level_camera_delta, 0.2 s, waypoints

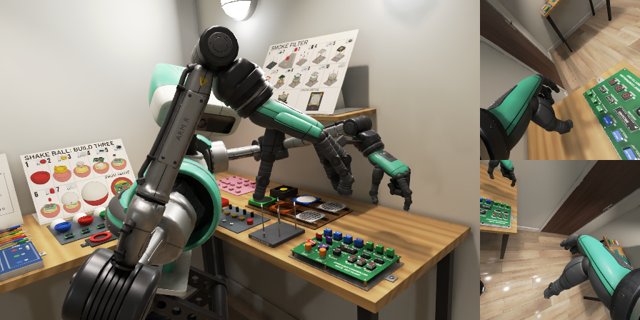R 73 159 501, 0 100 -1, 100 0 7, 96, tips 15 -12 123, 21 106 124, 4 106 125, -13 107 122, -28 104 102. L 363 343 892, 0 100 -1, -62 1 78, 47, tips 15 -4 123, 15 -89 124, 6 -43 75, -10 -41 66, -21 -39 60. Base. Camera 486, -2 21 98, 100 9 0

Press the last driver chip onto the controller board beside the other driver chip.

R500500500 L505496506500500500500t500500500i500500500m500500500r500500499l500500500 B500500500
